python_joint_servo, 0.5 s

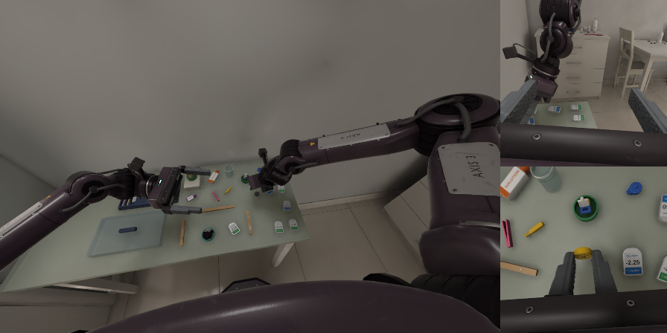R joints 99 38 -125 111 -37 -23 -41, 514 -92 97, 44 23 -87, 28 -95 -11, 19. L joints 35 65 -47 109 -42 54 -140, 398 84 272, -19 -98 -7, -98 19 -2, 110. Torso joints 713. Base. Head -9 50. Camera 131 -11 670, 64 -10 -77, -15 -99 0
right.servo_j([1.726, 0.669, -2.175, 1.935, -0.638, -0.395, -0.713])
right.gripper.move(0.019)
left.servo_j([0.607, 1.129, -0.827, 1.908, -0.738, 0.940, -2.442])
left.gripper.move(0.110)
torso.move(0.713)
base.move(0.000, 0.000, 0.000)
head.move(-0.151, 0.869)

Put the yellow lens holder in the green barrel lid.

right.servo_j([1.544, 0.733, -2.194, 1.945, -0.212, -0.729, -1.159])
right.gripper.move(0.000)
left.servo_j([0.607, 1.132, -0.817, 1.915, -0.736, 0.940, -2.429])
torso.move(0.709)
